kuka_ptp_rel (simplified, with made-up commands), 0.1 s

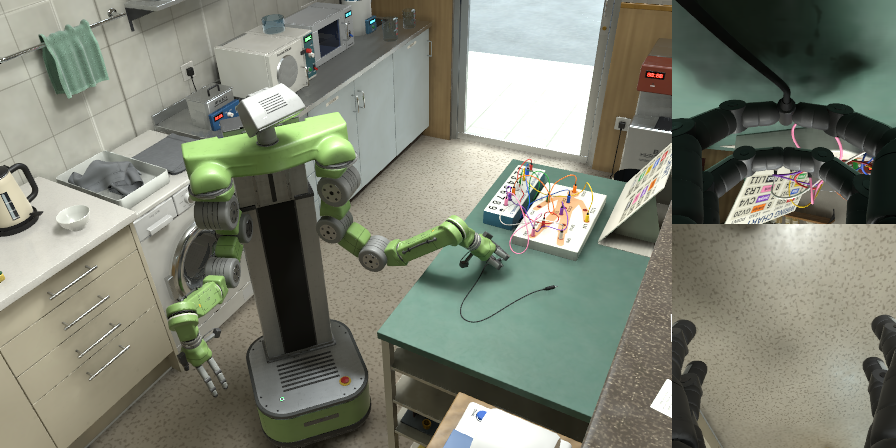R joints 26 -37 94 56 114 156 59, 396 -342 751, -2 3 -100, 87 48 0, 126, tips 18 -74 147, 18 74 147, -18 74 147, -18 -74 147. L joints 49 -11 58 81 5 -111 -18, 314 663 832, -7 72 -69, -100 -9 0, 6, tips 18 12 130, 18 -10 131, -18 -6 129, -18 6 129. Torso joints 519. Base. Camera 1691 -176 2111, -80 17 -57, 27 96 -9

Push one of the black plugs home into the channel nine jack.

L: PTP_REL {A1 -0.02, A2 0.51, A3 1.04, A4 -0.25, A5 0.82, A6 -1.64, A7 0.20}
L: GRIP(0.0)
